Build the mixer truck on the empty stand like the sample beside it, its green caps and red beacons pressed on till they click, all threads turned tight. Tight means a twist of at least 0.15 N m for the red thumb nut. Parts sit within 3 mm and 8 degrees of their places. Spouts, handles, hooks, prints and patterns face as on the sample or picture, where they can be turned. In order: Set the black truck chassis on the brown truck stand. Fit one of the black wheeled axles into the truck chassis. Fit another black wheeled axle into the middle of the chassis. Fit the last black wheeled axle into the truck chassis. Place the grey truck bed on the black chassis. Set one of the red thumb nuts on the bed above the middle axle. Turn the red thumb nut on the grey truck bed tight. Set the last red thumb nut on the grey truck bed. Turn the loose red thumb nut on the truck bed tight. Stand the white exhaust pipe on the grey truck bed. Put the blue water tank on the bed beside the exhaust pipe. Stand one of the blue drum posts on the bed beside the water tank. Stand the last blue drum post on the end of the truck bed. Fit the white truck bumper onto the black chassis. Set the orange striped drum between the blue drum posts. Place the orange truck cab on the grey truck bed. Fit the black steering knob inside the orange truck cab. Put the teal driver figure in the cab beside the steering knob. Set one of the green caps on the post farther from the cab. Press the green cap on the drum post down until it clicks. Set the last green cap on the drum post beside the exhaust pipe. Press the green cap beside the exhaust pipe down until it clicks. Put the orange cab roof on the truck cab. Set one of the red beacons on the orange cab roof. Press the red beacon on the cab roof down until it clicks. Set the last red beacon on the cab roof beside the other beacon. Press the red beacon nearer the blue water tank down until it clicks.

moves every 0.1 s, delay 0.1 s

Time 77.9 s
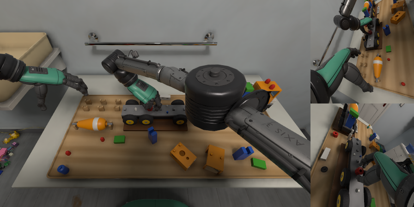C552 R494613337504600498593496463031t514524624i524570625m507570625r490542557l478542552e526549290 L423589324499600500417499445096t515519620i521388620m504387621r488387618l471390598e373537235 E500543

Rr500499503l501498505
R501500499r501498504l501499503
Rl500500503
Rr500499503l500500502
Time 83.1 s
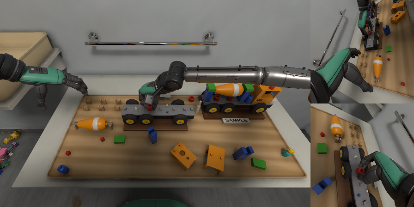C552 R494614336505600498426505567020t516529624i524564625m507566626r490543556l478542551e586542291 L423589324499600500417499445096t515519620i521388620m504387621r488387618l471390598e373537235 E500543

R500500500502552499500t499504499i499498499r500500502
R499500500502556499500r500499502l501499502e467513510
R499500500503557499500i499497499m499495498
R500500500503556499500t499507498i499496499m499494498e454512509
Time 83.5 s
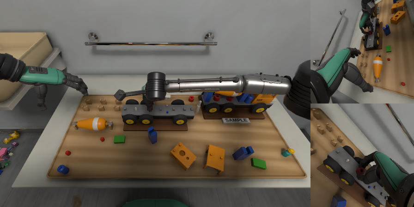C552 R494614337504600498499502600021t516529624i524563625m507566626r490542558l478541553e574548294 L423589324499600500417499445096t515519620i521388620m504387621r488387618l471390598e373537235 E500543

R500500499502556499500t500511497i499495499m499493497r500501499l500501499
R500500499502557498500t500512497r500501498
R501500499502557498500i499495499m500492497e448515498
R501500499502556498500l500500499e449503498
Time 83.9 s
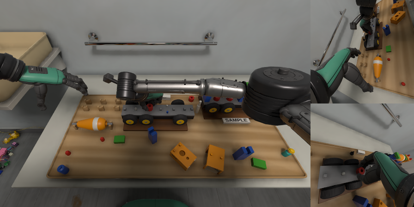C552 R494614337504600498563499578020t515530624i523563625m506566626r490543557l478542552e560553295 L423589324499600500417499445096t515519620i521388620m504387621r488387618l471390598e373537235 E500543

R501500499502556499500t501510497e451496496
R501500499502556499500t500505499i500497499m500496499e452490494
R501500499502556499500t500499500i500500499m499500500l500500501e452485492
R500499499502550499500i500501500m500501500e457486490
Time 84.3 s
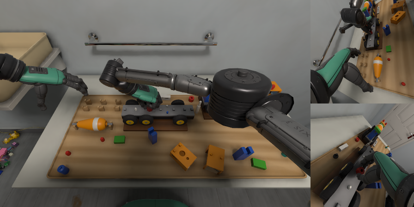C552 R494614337504600498600496502021t516529624i524564625m506566626r490543557l478541551e535551293 L423589324499600500417499445096t515519620i521388620m504387621r488387618l471390598e373538235 E500543

R500499499502540499500t499498500i499502500m500502500
R500499500502525500500t499498500i499502500m500502499e477497491
R501500500501512500500t500497500i499503500m500503500
R501499501t500496500i500503500m500503500
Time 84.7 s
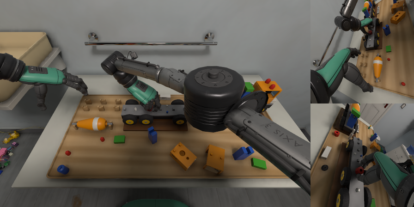C552 R494614337504600498593496462026t515527624i523567625m506569626r490543557l478541552e525549289 L423589324499600500417499445096t515519620i521388620m504387621r488387618l471390598e373537235 E500543

Rt500497500i500503500r500500501
Rr500498503l501498503
Rr500498506l501499503
Rr500500504l501498504
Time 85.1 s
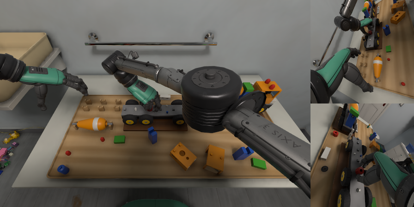C552 R494614337504600498592496462031t515524624i523570625m506571626r490541560l478540554e524549289 L423589324499600500417499445096t515519620i521388620m504387621r488387618l471390598e373538235 E500543

Rr500500503l501498503
Rr500500502l501499503
Rr500500502
Rr500500502
Rr500500502l500500501
Rl500500501
R501499500500497500500l500500501
